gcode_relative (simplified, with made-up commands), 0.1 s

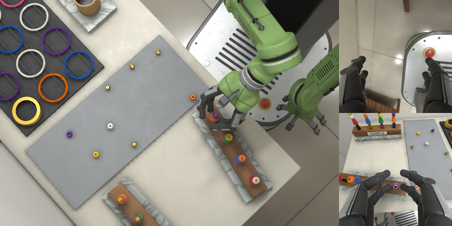R 393 16 895, 62 -14 -77, -23 -97 0, 22, tips 18 -19 146, 18 19 147, -18 19 147, -18 -19 146. L 139 240 393, -2 20 -98, 0 -98 -20, 126, tips 18 74 147, 18 -74 147, -18 -74 147, -18 74 147. Base. Camera 589 38 2146, -11 -9 -99, -59 81 0

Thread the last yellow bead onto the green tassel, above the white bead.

T1 G91 G1 X0.1 Y0.2 Z1.4 A0.0 B0.0 C0.0 S21.7
